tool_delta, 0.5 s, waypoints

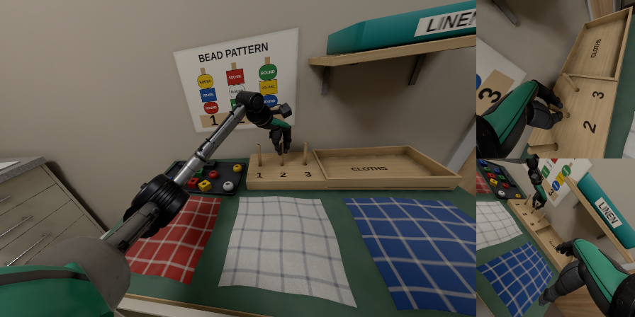R 365 116 150, 4 100 8, -20 -7 98, 96, tips 15 -12 123, 21 106 124, 4 106 125, -13 107 122, -28 104 102. L 117 277 498, 5 100 -2, -76 2 -64, 5, tips 15 -36 124, 23 -55 125, 6 -57 125, -10 -41 61, -21 -40 55. Base. Head 32 17. Camera 381, -7 50 86, 99 14 0

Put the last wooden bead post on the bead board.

R500500500 L500500502500500500495t500497499i500502499m500502499r500500500l500500500
